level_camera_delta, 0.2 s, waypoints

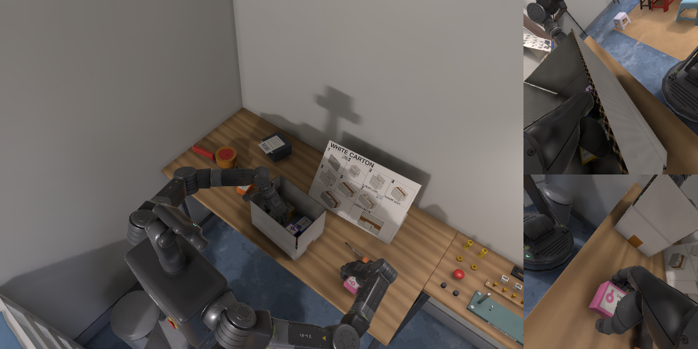R 314 1446 591, 10 99 -10, -70 14 70, 70, tips 15 4 125, 21 89 125, 4 89 125, -13 90 122, -28 92 108. L 2 1398 868, -10 99 10, -69 -14 71, 50, tips 15 -14 124, 21 -79 125, 4 -79 125, -12 -78 122, -27 -75 110. Base. Camera 2273, -3 78 62, 100 3 0

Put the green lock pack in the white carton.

R500500500500500500492t500504500i500495500m500495500r500495500l500491501 L500501500500500500486t500495500i500503500m500502500r500502499l500500500 B500500500
